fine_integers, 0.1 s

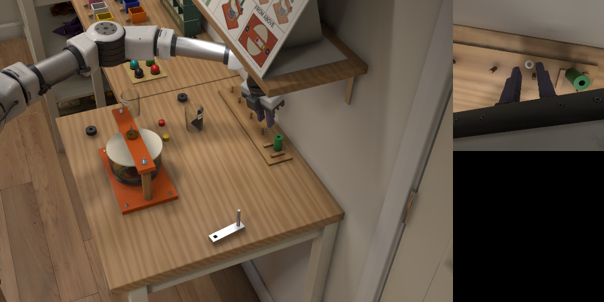R 939 28 49, 21 7 -98, 36 -93 1, 24. Base. Camera 344 -1037 1028, 30 68 -67, 92 -40 2
93928,2779,4865,-30368,-5640,-3421,2431,0,0,0

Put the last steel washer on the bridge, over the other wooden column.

94055,2889,4682,-30348,-5675,-3516,2431,12,12,3
